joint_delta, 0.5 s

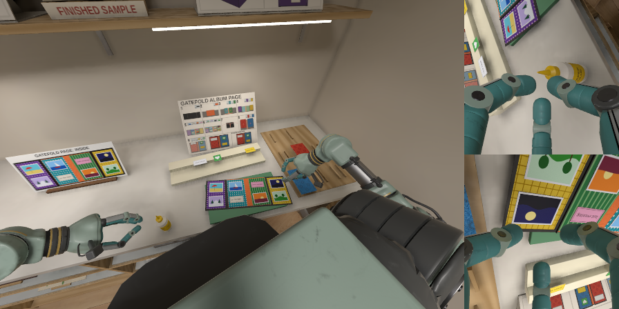R joints -25 50 29 117 104 -103 -15, 314 -443 97, 29 29 -91, 55 73 41, 40, tips 0 -28 146, 24 14 146, -24 14 146. L joints 61 68 -84 126 109 -43 31, 373 153 179, 10 -74 -67, -90 21 -37, 14, tips 0 15 147, 13 -7 147, -14 -7 147. Torso joints 493. Base. Head -29 49. Camera 91 -38 686, 58 -31 -75, -48 -88 0

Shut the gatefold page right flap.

R533435541376533541397501t500500500i500500500m500500500 L500500500500500500500500i500500500m500501500 B500500500
